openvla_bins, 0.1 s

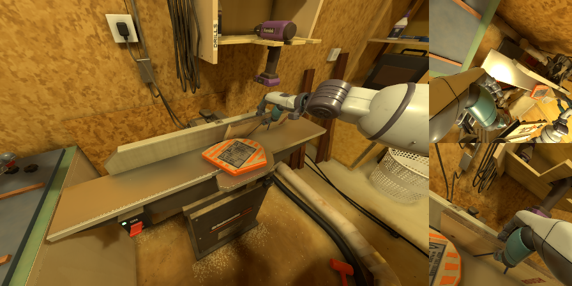R 213 -109 627, -17 46 87, -40 -84 36, 13, tips 23 39 153, 31 72 155, 6 73 154. L -455 8 280, 100 0 1, 0 -76 -65, 50, tips 22 -23 153, 30 -93 155, 5 -93 154. Base. Head 0 40. Camera 1259, 0 -77 -64

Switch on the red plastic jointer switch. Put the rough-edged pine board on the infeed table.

128 128 128 128 128 128 0 128 124 129 129 131 129 128 130 128 128 128 128 128 128 128 106 128 128 128 128 128 128 128 128 128 128 128 128 128 128
